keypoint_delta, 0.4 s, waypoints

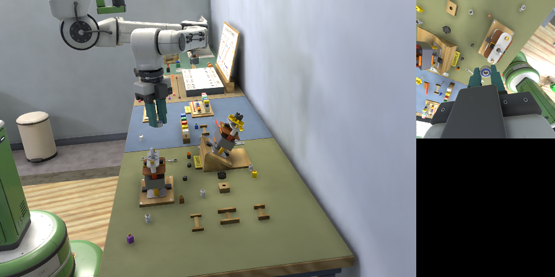R -170 392 1043, 1 100 1, -71 2 -70, 24. Base. Camera 608, -2 40 92, 100 6 0

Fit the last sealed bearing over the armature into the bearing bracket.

R481513458480500484518499515 B500500500
